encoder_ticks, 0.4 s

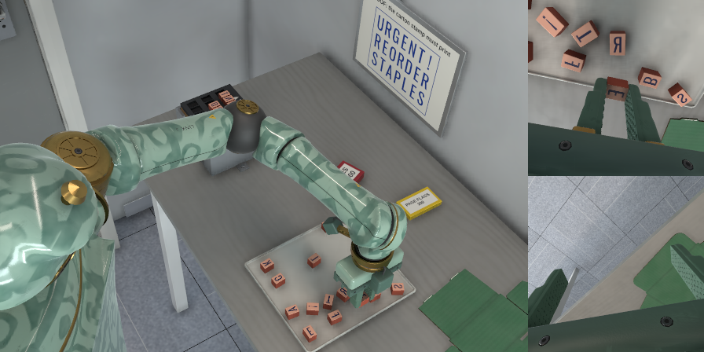R joints 122 48 -101 107 -110 112 -159, 468 -228 262, 0 0 -100, 0 100 0, 110. L joints 79 43 -79 90 108 -104 22, 534 240 54, 1 -2 -100, 83 55 0, 21. Torso joints 289. Base. Camera 365 -373 1066, -1 66 -75, 100 2 0
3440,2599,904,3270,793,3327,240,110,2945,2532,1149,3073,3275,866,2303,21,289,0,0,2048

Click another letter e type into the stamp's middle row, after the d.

3440,2599,904,3270,793,3327,240,110,3042,2700,1115,3217,3392,822,2701,0,289,0,0,2048
